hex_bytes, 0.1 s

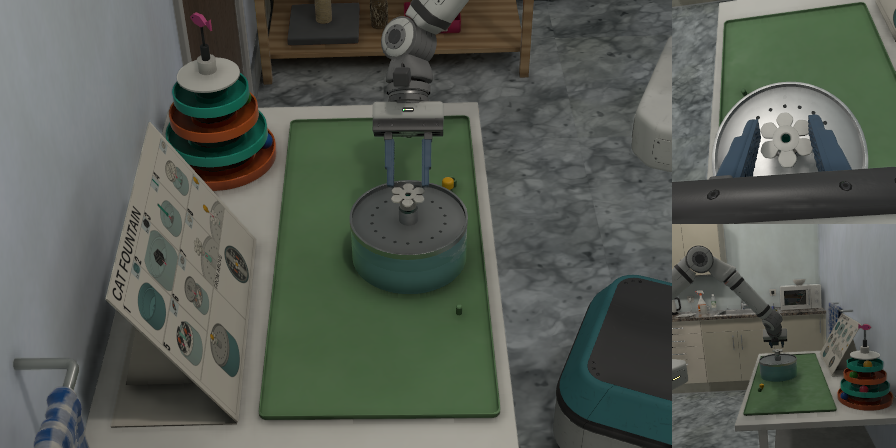R 58 1078 1405, -5 68 -73, -100 1 7, 43. Camera 1241, -3 64 77, 100 5 0

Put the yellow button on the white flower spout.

7A27BC77D7AF80B84F9B0
